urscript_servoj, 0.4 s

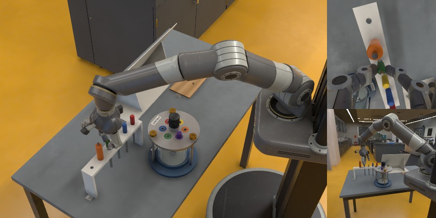R joints -44 47 -34 75 2 74 27, 682 244 193, 6 -5 -100, 78 -62 8, 12, tips 0 -19 175, 30 113 166, 0 16 178, -30 113 166. Torso joints 749. Base. Camera 291 1197 1431, 13 -67 -73, -98 -19 0
servoj([-0.7625, 0.8152, -0.5990, 1.3119, 0.0394, 1.2910, 0.4650])
rq_move(235)
set_thumb([0.000, -0.019, 0.175])
set_index([0.030, 0.113, 0.166])
set_middle([0.000, 0.016, 0.178])
set_ring([-0.030, 0.113, 0.166])
set_torso([0.749])
set_base([0.000, 0.000, 0.0000])

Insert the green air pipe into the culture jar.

servoj([-0.7571, 0.7307, -0.6231, 1.1925, -0.0995, 1.5282, 0.4090])
rq_move(255)
set_thumb([0.000, -0.009, 0.171])
set_index([0.030, 0.100, 0.174])
set_middle([0.000, 0.000, 0.171])
set_ring([-0.030, 0.100, 0.174])
set_base([0.000, 0.000, -0.0002])
